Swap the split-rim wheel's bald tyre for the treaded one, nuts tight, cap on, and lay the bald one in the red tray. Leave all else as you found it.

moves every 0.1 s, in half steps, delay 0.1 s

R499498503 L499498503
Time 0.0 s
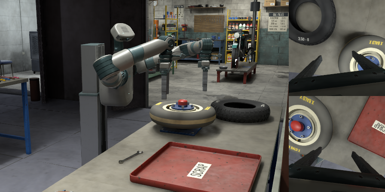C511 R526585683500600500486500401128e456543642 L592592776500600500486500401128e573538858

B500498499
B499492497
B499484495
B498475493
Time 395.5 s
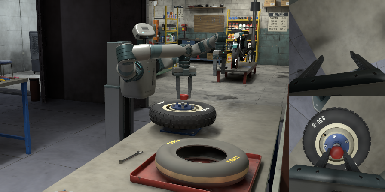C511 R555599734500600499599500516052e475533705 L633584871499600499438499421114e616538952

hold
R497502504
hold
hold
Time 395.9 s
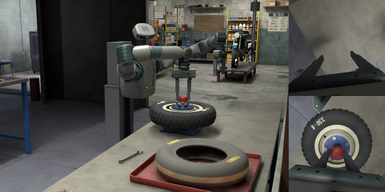C511 R554601736500600500599500516052e475534705 L633584871500600499438499421114e616538952

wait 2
R498500501
R498504501
R498508501
R498512501
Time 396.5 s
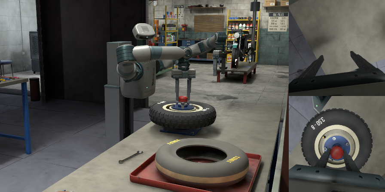C511 R554601736500600500599500516052e475534704 L633584871500600499438499421114e616538952

R499514503
R499514503
R499514503
R498514501
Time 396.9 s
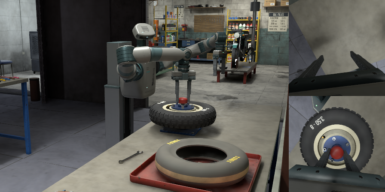C511 R554604736500600500599500516052e475535704 L633584871500600499438499421114e616538952

R498514501502500499500
R498514501
R498514501
R498516501
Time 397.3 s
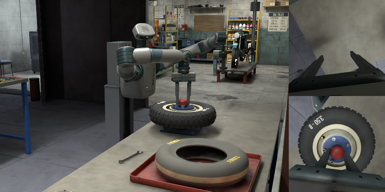C511 R554606736500600500599500516052e475536704 L633584871500600499438499421114e616538952

R498520501
R498524501
hold
R500500500500500500500
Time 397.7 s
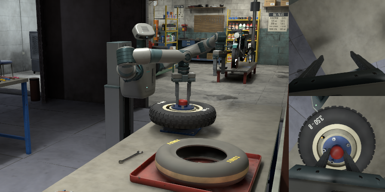C511 R554606736500600500599500516052e475537704 L633584871500600499438499421114e617538951

hold
hold
hold
hold
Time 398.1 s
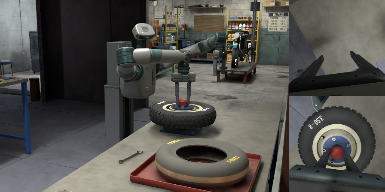C511 R554606736500600500599500516052e475537704 L633584871499600499438499421114e617538951

hold
R500496500
R500494500
hold
hold
hold
R498498501
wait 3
R498498501500500500514
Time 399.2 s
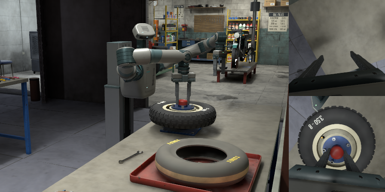C511 R554606736500600500599500516052e475537704 L633584871500600499438499421114e616538952

hold
hold
hold
R499490503
R499468503
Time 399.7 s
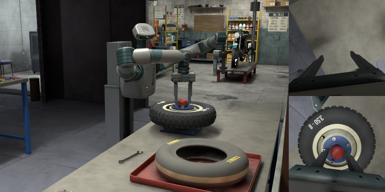C511 R554606736500600500599500516066e475537704 L633584871500600499438499421114e616538952

R500440500
R498414501
R496398493
R494390470e491464513
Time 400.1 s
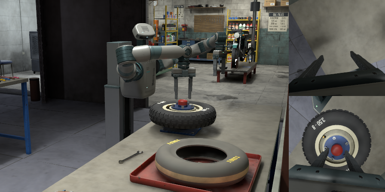C511 R554597735500600500599500516066e475535704 L633584871500600499438499421114e616538952

R488396441500500500540
R483416414500500500540
R481440404500500500540
R482462412498500501526
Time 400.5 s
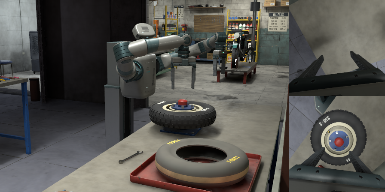C511 R553582726500600501599499516108e472531706 L633584871499600499438499421114e616538952

R486476433
R491486460
hold
hold
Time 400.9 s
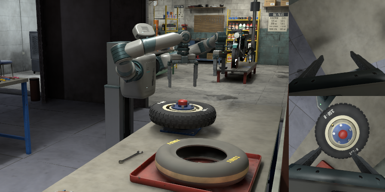C511 R551578716500600500599500516128e469532705 L633584871500600499438499421114e616538952

hold
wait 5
R502498504
hold
hold
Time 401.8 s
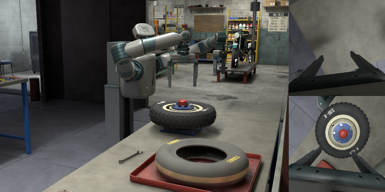C511 R551578715500600500599500516128e469532705 L633584871500600499438499421114e616538952

hold
hold
hold
hold
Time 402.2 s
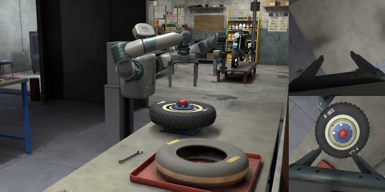C511 R551578715500600500599500516128e469532705 L633584871500600499438499421114e616538952

hold
hold
hold
hold
